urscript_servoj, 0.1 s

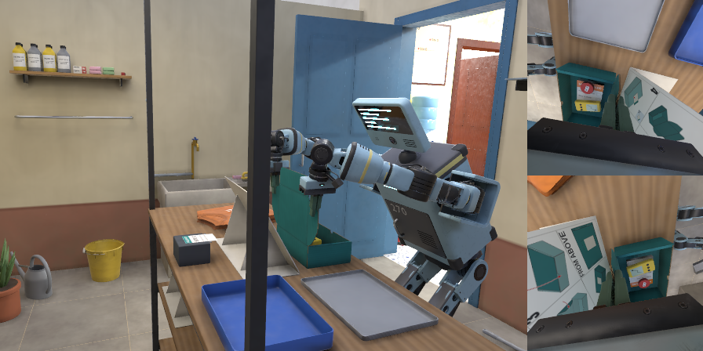R joints 144 18 -102 49 -62 95 -58, 652 -157 214, 0 17 -98, -100 -1 0, 2. L joints 137 19 -85 50 -77 102 -56, 652 166 210, 0 -17 -99, 100 -1 0, 2. Torso joints 337. Base. Camera 1283 1283 560, -37 -91 -18, -93 37 3
servoj([2.5093, 0.3083, -1.7747, 0.8604, -1.0882, 1.6555, -1.0172]) # right
rq_move(249) # right
servoj([2.3868, 0.3309, -1.4835, 0.8699, -1.3423, 1.7723, -0.9823]) # left
rq_move(249) # left
set_torso([0.337])
set_base([0.000, 0.000, 0.0000])

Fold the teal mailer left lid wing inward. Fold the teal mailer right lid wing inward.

servoj([2.5253, 0.3465, -1.7846, 0.9475, -1.0898, 1.6169, -0.8563]) # right
rq_move(255) # right
servoj([2.3898, 0.3673, -1.4851, 0.9494, -1.3408, 1.7501, -0.8288]) # left
rq_move(255) # left
set_base([0.000, 0.000, 0.0001])
